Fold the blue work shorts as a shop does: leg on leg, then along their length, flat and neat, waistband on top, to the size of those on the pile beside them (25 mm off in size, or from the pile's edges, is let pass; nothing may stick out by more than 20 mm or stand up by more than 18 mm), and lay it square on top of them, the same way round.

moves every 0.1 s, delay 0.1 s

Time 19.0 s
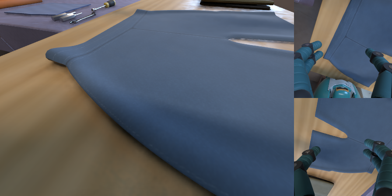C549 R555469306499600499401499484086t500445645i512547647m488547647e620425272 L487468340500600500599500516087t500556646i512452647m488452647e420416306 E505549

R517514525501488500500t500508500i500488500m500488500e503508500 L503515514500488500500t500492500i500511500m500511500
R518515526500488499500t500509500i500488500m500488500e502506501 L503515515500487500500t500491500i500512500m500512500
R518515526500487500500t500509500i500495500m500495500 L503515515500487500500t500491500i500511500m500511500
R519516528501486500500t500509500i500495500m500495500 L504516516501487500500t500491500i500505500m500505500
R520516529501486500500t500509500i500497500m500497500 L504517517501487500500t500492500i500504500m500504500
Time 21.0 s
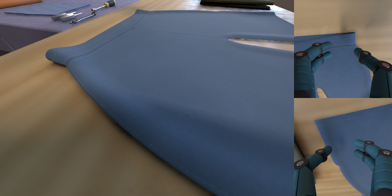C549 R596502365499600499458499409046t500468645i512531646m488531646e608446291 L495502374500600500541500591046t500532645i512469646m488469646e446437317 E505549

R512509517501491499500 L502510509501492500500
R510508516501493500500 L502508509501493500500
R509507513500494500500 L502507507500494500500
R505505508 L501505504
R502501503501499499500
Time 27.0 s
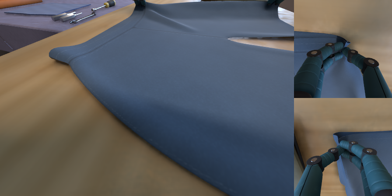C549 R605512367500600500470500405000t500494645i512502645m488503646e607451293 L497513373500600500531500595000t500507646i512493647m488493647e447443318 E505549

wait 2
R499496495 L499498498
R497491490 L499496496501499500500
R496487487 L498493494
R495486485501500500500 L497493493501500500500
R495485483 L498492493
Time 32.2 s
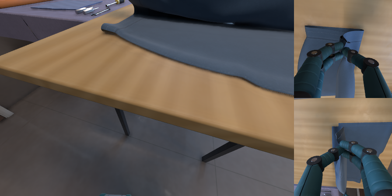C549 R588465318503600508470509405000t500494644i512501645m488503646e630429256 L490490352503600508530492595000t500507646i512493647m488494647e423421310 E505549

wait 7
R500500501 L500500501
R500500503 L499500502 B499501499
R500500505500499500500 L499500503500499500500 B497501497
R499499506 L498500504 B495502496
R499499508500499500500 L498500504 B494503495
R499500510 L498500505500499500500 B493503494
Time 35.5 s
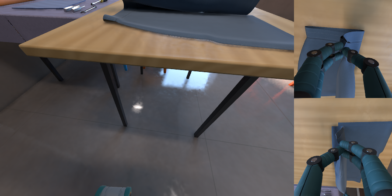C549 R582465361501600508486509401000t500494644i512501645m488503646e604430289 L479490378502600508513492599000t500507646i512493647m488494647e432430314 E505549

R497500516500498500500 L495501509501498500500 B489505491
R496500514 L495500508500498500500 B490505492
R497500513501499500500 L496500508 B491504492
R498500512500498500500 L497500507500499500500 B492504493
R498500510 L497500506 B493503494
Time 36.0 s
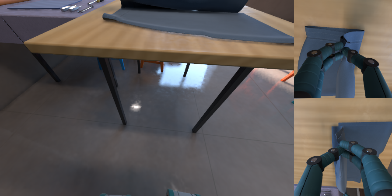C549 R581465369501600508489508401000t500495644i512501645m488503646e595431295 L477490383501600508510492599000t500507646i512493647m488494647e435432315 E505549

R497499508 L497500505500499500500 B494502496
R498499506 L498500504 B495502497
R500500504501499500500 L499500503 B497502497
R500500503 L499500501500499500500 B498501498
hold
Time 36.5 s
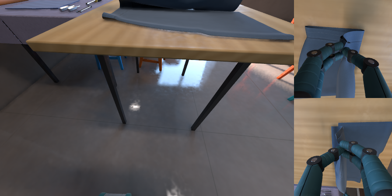C549 R579465373501600509491509401000t500495644i512501645m488503646e591430298 L476490385501600508509492599000t500507646i512493647m488494647e436432316 E505549

hold
R500500500
hold
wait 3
E499495
E494474
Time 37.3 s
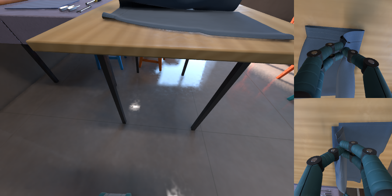C549 R579465373501600509491509401000t500495644i512501645m488503646e591430298 L476490385501600508508492599000t500507646i512493647m488494647e436432316 E505549

E488442
E481411
E477391
E476390
E480408
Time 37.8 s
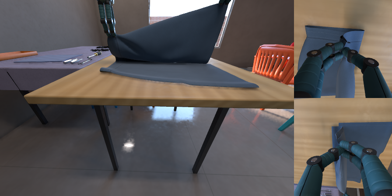C523 R566474376500600509501509400000t500495644i512501645m488503646e584439303 L461499378501600508499492600000t500507646i512493647m488494647e428441306 E500523

E487441
hold
hold
hold
hold
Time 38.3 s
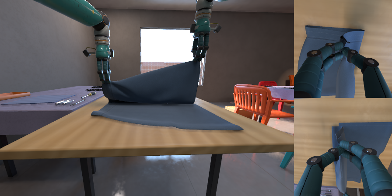C511 R559478379499600509505509401000t500495644i512501645m488503646e581444306 L455503376500600508494492599000t500507646i512493647m488494647e425446302 E497511

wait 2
R500502495501500500500 L500501498501500500500
R501504490502500500500 L500502495502500500500
R501506486503500500500 L500502494503500501500
R500507484503500501500 L500503493504500501500
R501508483504500501500 L500504492504500500500
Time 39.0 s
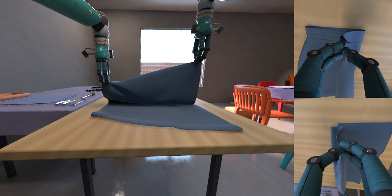C511 R559481374500599513505513401000t500495644i512501645m488503646e592446302 L455505374499599512495488599000t500507646i512493647m488494647e419444300 E497511

R501508482504500500500 L500504492504500500500
R501510480504500500500 L500505491504500500500
R501512478504500501500 L500506490505500500500
R501514477504500501500 L500507490505500501500
R501515476505500501500 L500507490505500501500
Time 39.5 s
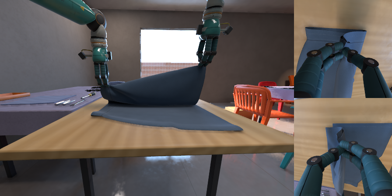C511 R559486364499598521505521402000t500495644i512501645m488503646e607449294 L455508369499598521495479598000t500507646i512493647m488494647e411441296 E497511

R501517475505500500500e523501481 L500508489505500500500
R502518475505500500500 L500508489506501500500
R501520475505500501500 L501509488506501500500
R501522475504500501500 L501510488505500500500
R501523475505500501500 L500511489505500501500
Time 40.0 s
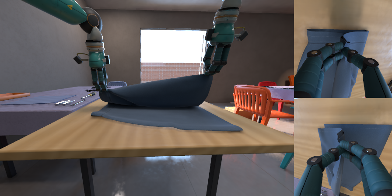C511 R560497350499595531504531405000t500495644i512501645m488503646e618451284 L455512363499595531495469595000t500506646i512493647m488494647e404440292 E497511

R501523476505500500500 L500511490505500501500
R501523477504500500500 L500510490505500500500
R501523479504500501500 L500511490505500500500
R502523480504500500500 L500511491504500501500
R502522481504500500500 L500510492504500501500e497500498
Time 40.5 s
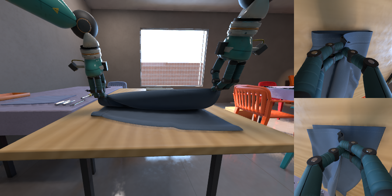C511 R560509338498592540504540408000t500495644i512501645m488503646e626453275 L455519358498592540496460592000t500506646i512493647m488494647e401440290 E497511

R501520482504500501500 L500509492504500500500e496499497
R500518484503500500500 L500508493504500500500e497500498
R500516486503500500500 L500507494503500500500
R501514488 L500506495502500500500
R501508493501500500500 L499504497
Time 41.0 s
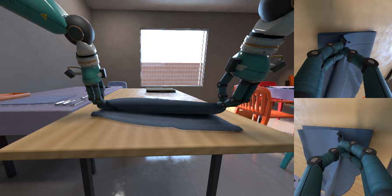C511 R561520329498589546504546411000t500495644i512501645m488503646e629455271 L456523354498589546496454589000t500506646i512493647m488494647e399441289 E497511

hold
L500500500
hold
hold
R501502499 L499501500
R501505498 L499503499
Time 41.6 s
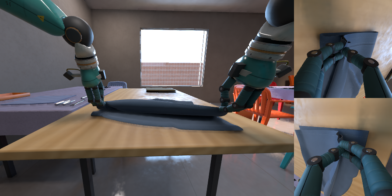C511 R561521328498588547504547412000t500495644i512501645m488503646e629456271 L456524354498589547496453588000t500506646i512493647m488494647e399441289 E497511

R501508496 L500505499
R501509496 L500505499
R501509496 L500505499
R501509496 L500505498
R501508497 L500505498
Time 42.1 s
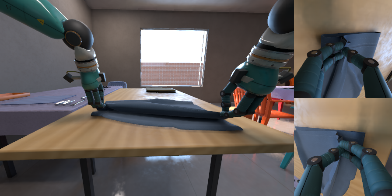C511 R561526326498588547504547412000t500495644i512501645m488503646e629457271 L456526353498589547496453588000t500506646i512493647m488494647e399442290 E497511

R501506497 L500504499
hold
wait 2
Rt500520488i500486492m500483491 Lt500475485i500519490m500518490
R500499500t500508494i500498497m500495496 Lt500489492i500508495m500507495
Rt500488500i500516501m500514500 L500499500t500510498i500490499m500489499
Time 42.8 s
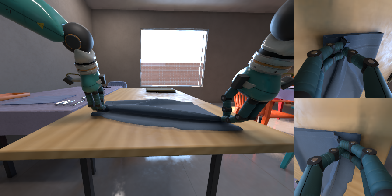C511 R561528325498588547504547412000t500495644i512501645m488503646e629458270 L456528353498589546496454588000t500506646i512493647m488494646e399443290 E497511

R500499500t500477501i500526501m500523500 L500498500t500521499i500481499m500480500
R500498500t500474502i500526502m500525501 Lt500524501i500478500m500477501
R500498500t500483502i500517501m500517501 L500499500i500484501m500484501
R500499500t500494500i500507500 L500499500t500507500i500493500m500493500
R500499499t500499500m500502500 L500498499t500501500m500499500
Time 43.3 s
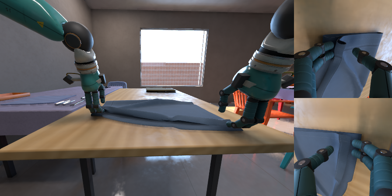C511 R561527325498588547504547412040t500471645i512528647m488528646e629458270 L456527353498589546496453588041t500530645i512472646m488471647e399442290 E497511

R500498496498500500500 L500498496498500500500
R500497493495500500500 L501498493496500500500
R501497492494500500500 L501497492494500500500
R501497492494500500500 L501497492494500500500
R500497492494500500500 L501497492494500499500
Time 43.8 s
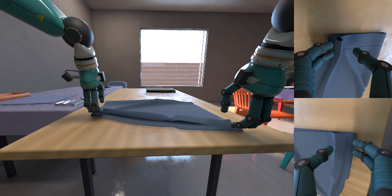C511 R562526322498592539504539408040t500471645i512528646m488528646e630456269 L456526349498592540496460592040t500529645i512472646m488472647e399441289 E497511

R500498492495500499500 L501497491494500499500
R500498492495500499500 L500497491494500500500e501496499
R500496492494500500500 L500497493495500500500e502494499
R501492496495500500500 L500493496495500500500
R501487501496500500500 L500487499495500500500
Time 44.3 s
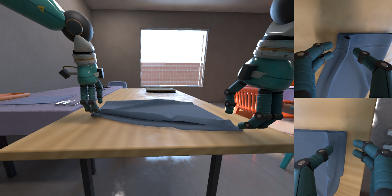C511 R562524317499595530504530405040t500471645i512528646m488528646e629455269 L456524345498595530496470595040t500529645i512472646m488472647e399439288 E497511

R500483503495500500500 L501483500495501499500
R499481502495500499500 L500481501495500499500
R499480502495500499500 L500480501495500500500
R500479503495500500500 L500479501495500500500
R501480503495501500500e496492503 L500480501495500500500
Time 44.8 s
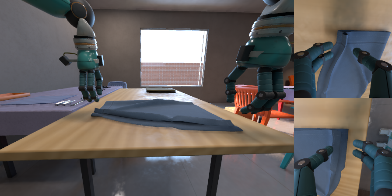C511 R562513319499598521504521402040t500471645i512528646m488528646e628452271 L456513345499598521496479598040t500529645i512472646m488472647e399436287 E497511

R500481503495501499500 L500481501495500500500
R500482503495500499500 L500483500496500500500
R500485502496500500500 L500485500496500500500
R500492501 L500491500
hold
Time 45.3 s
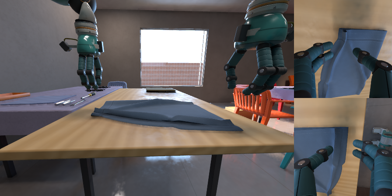C511 R562504319499599514504514401040t500471645i512528646m488528646e626449273 L456504345499599514496486599040t500529645i512472646m488472647e401434287 E497511

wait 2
R500500500
Rt500504500i500496500m500496500 L500501500t500496500i500503500m500504500
R497503503499500500500t500505500m500495500 L504504500499502500500t500495500i500504500m500505500
R494507505498501500500i500496500 L508508500499504500500m500505500
R492511507498502500500t500504500i500496500m500496500 L511510501498505500500t500495500i500504500m500505500
R490513508498502500500i500498500m500498500 L513512501497505500500t500497500i500504500m500503500e512502508
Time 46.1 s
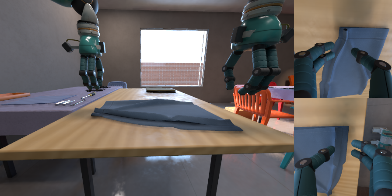C511 R560506321500599512503512401032t500475645i512524646m488524646e624451277 L458507345500599512500488599032t500525645i512475646m488476647e403435290 E497511

R489514510497502500500t500510497i500492498m500492498 L515514500497506500500t500494499m500504499
R488514511497502500500t500502500i500499500m500498500 L516514500497507500500t500499500m500501500
R487515511497502500500t500509497i500493498m500493498 L517515500497507500500t500495498i500503499m500504499
R487516511497502500500t500496501i500501501m500502501 L517516500497507500500t500502501i500500501m500499501
R487516511497502500500t500496501 L518516500497507501500
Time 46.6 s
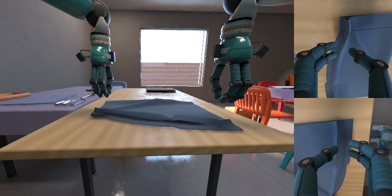C511 R553514327500600506499506400018t500483644i512519645m488518645e617455287 L467514345500600506512494599022t500519644i512479646m488481646e411439295 E497511

R488515510497502500500e486506515 L517515500497507501500t500503501
R489513509498502500500i500502501e487503513 L515514499498507500500m500499500
R489512509498502500500e490506510 L513513500498506500500
R491511507498502500500 L512510500498505500500
R493509506 L510509500498504500500
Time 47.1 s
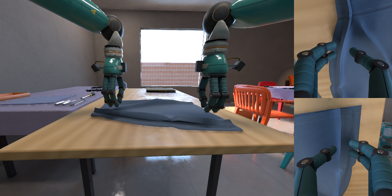C511 R547522332500600501495501400026t500478645i512521647m488520646e610460294 L475523345500600501524499597026t500522645i512478647m488479647e419444300 E497511

R496505503499501500500 L505505500
L501501500
hold
hold
R500506500 L500506498
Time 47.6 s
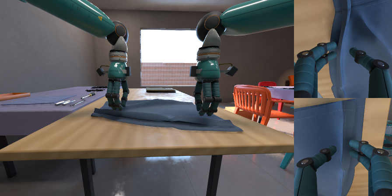C511 R545524333500600499494500400026t500478645i512521647m488520646e609460295 L477524345500600500527500596026t500522645i512478647m488479647e420445301 E497511

R500512500 L500512497
R500512500 L499513497
R500510500 L500510498
R500508499 L500508499
R500506499 L500507500
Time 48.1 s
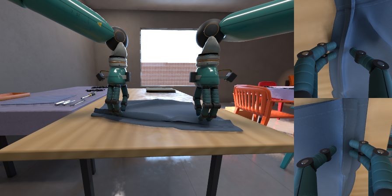C511 R546530333500600499494499400026t500478645i512521647m488520646e609463295 L477530343500600500527500596026t500522645i512478647m488479647e420448301 E497511

R500504500 L500505500
R500503501
L500501500
hold
hold
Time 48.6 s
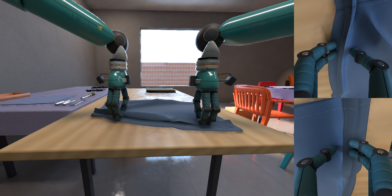C511 R545531333500600500494500400026t500478645i512521647m488520646e609464295 L477531343500600500527500596026t500522645i512478647m488479647e420448302 E497511

hold
Rt500504500i500495500m500496500 Lt500495500i500506500m500505500
hold
Ri500495500m500495500 Li500506500m500505500
Rt500504500i500494500m500495500 Lt500495500i500506499m500505500
Rt500504500i500495500m500495500 Lt500495500i500506500m500505500
Ri500494500m500495500 Lt500495500i500506500m500505500
